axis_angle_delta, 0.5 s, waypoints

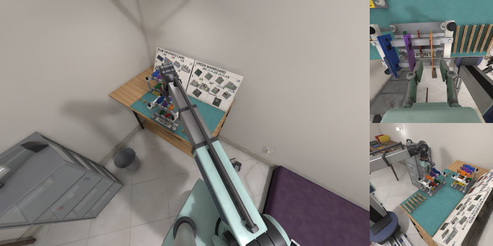R 450 611 224, 1 0 -100, 0 -100 0, 40. Base. Camera 15 210 826, 47 32 -82, 56 -83 0

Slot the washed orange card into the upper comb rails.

position: -6.5 0.0 6.8; rotation: 0.04 0.45 -0.89 0.6
base: 0.0 0.0 0.0
